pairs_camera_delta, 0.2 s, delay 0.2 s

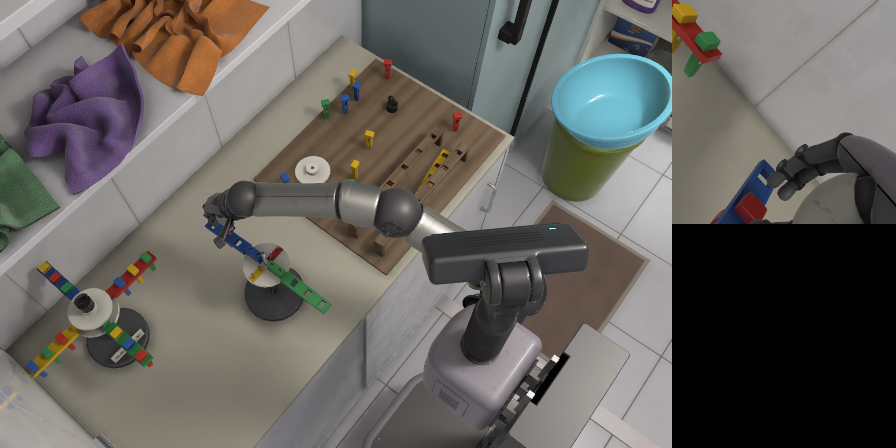R -245 3 1474, 7 52 85, -77 -51 38, 26, tips 12 20 105, 20 58 105, 5 59 105, -8 34 54. Base. Camera 2282, -4 -47 -88

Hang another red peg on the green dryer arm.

position x=+0 y=-1 z=-2 grip=+1 thumb thumb_x=+0 thumb_y=-1 thumb_z=+0 index index_x=+0 index_y=+0 index_z=+0 middle middle_x=+0 middle_y=+0 middle_z=+0 ring ring_x=+0 ring_y=+0 ring_z=+1 | base forward=+0 left=+0 turn_left=+0.0
